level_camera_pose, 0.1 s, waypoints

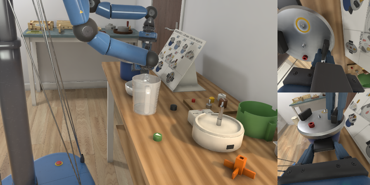R 24 395 1329, -20 46 87, 97 0 23, 64. L 57 337 1410, -6 98 -20, 96 0 -26, 18. Base. Camera 488, 2 37 93, 100 -5 0
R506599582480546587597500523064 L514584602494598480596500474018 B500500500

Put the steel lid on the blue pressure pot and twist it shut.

R506598582479546586597499524054 L510584597485598484576501435000
